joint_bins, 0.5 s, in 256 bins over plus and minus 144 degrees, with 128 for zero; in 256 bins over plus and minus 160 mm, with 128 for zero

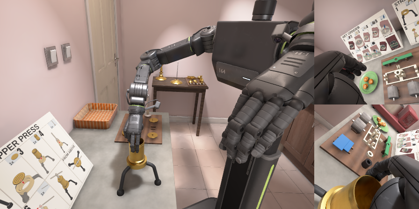R joints 60 43 -87 104 61 -42 5, 477 -72 178, 0 -1 -100, 52 86 -1, 52, tips 12 7 105, 20 71 106, 5 72 105, -8 35 48, -18 35 43. L joints 145 85 -129 124 80 -72 41, 453 344 463, 0 0 -100, -100 0 0, 81, tips 13 10 103, 18 -89 104, 3 -90 105, -11 -90 102, -24 -88 86. Torso joints 887. Base. Camera 669 478 599, -40 -82 -40, -91 42 4

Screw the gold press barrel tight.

121 124 134 133 103 108 165 117 129 127 128 129 129 128 128 128 128 127 129 127 128 128 128 128 128 128 128 128 128 128 255 128 128 128 128 128 128 128 128 128 128 128 128 128 128 128 128 128 128 128
